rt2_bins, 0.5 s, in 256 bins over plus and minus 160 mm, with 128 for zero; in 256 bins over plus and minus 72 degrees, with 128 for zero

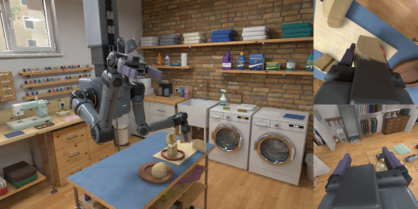R 684 -377 836, 95 -24 -21, -22 -97 10, 94. L 278 600 177, 11 15 -98, 34 -93 -11, 60. Base. Camera 1154 -928 903, -60 76 -23, 79 61 -3

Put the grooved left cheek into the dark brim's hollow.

0 128 128 128 128 128 128 0 135 42 128 116 121 188 119 128 128 128
